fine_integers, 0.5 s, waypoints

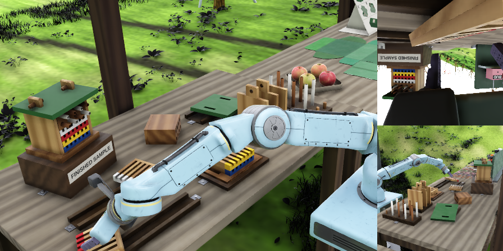R 482 664 68, 73 11 -68, -30 94 -17, 71. Base. Camera -295 1087 771, 64 -60 -47, -71 -70 -8
48204,66396,6835,-4441,22709,-450,7127,0,0,0

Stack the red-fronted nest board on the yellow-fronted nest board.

48315,66318,6335,-4521,22712,-427,7127,2,-20,0
